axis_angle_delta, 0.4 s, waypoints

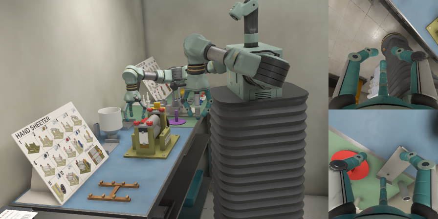R 572 -365 60, 2 5 -100, 96 -27 1, 84, tips 0 -50 147, 44 25 147, -44 25 146. L 338 363 269, 1 -1 -100, 75 -66 1, 33, tips 0 30 147, 18 -11 147, -18 -11 147. Base. Camera 554 1631 669, -7 -96 -28, -99 10 -7

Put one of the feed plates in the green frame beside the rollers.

right position: 1.2 -1.1 -1.1; rotation: -0.51 0.20 -0.84 5.4; gripper: 8.4; thumb: 0.0 0.0 0.0; index: 0.0 0.0 0.0; middle: 0.0 0.0 0.0
left position: 0.0 0.0 0.0; gripper: 3.2; thumb: 0.0 0.0 0.0; index: 0.0 0.0 0.0; middle: 0.0 0.1 0.0
